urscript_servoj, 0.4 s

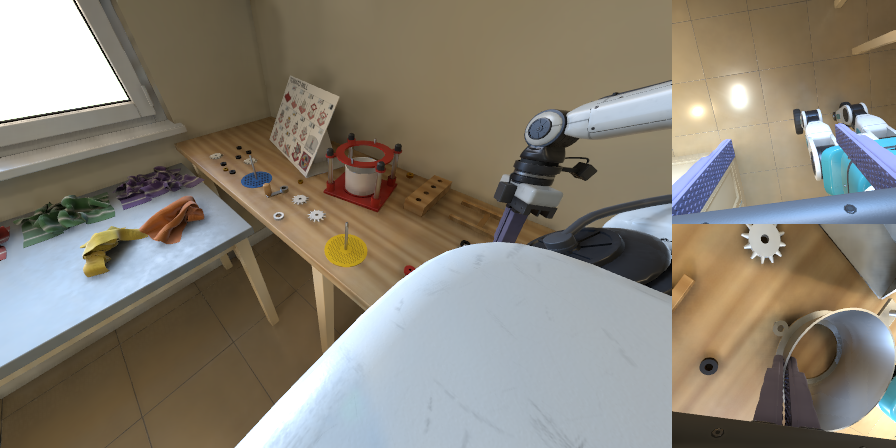R joints 42 135 -78 111 125 -73 118, 95 -543 72, -16 26 -95, -48 82 31, 4. L joints 3 125 39 123 -37 98 -131, 257 270 308, 0 0 -100, 0 -100 0, 128. Torso joints 392. Base. Head -46 43. Camera 128 -59 466, 51 -52 -68, -72 -70 0
servoj([0.7244, 2.3592, -1.3569, 1.9351, 2.1842, -1.2725, 2.0527]) # right
rq_move(248) # right
servoj([0.0478, 2.1890, 0.6856, 2.1475, -0.6515, 1.7184, -2.2778]) # left
rq_move(0) # left
set_torso([0.392])
set_base([0.000, 0.000, 0.0000])
set_head([-0.7980, 0.7503])

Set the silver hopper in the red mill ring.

servoj([0.7285, 2.3679, -1.3622, 1.9435, 2.1778, -1.2653, 2.0462]) # right
rq_move(255) # right
set_head([-0.7965, 0.7503])
